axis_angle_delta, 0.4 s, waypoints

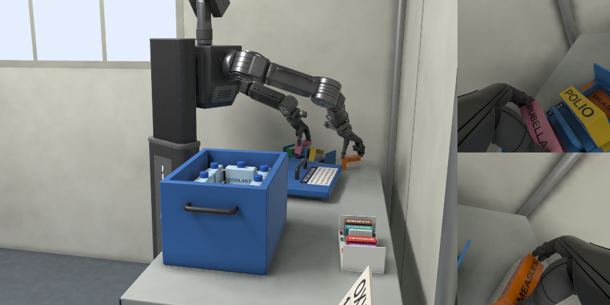R 587 -349 61, 0 0 -100, 95 -32 0, 81, tips 13 -9 104, 20 86 105, 5 88 105, -8 34 55, -18 33 50. L 534 -128 90, -6 -16 -98, -98 -16 9, 74, tips 13 5 105, 20 -84 106, 4 -79 105, -9 -36 47, -18 -35 42. Base. Camera -1266 -1551 580, 66 71 -23, 73 -68 0

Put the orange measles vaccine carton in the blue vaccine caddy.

right position: 0.0 0.0 -1.2; rotation: -0.17 -0.78 0.60 0.1; gripper: 7.6; thumb: 0.0 0.0 0.1; index: 0.0 -0.2 0.1; middle: 0.0 -0.6 0.0; ring: 0.0 0.0 0.1; little: 0.0 0.0 0.0
left position: 0.1 -0.2 -1.4; rotation: -0.33 -0.94 0.14 0.2; gripper: 5.9; thumb: 0.1 -1.3 0.2; index: -0.1 0.6 0.1; middle: 0.0 0.3 0.0; ring: 0.0 0.0 0.0; little: 0.0 0.0 0.0
base: 0.0 0.0 0.0
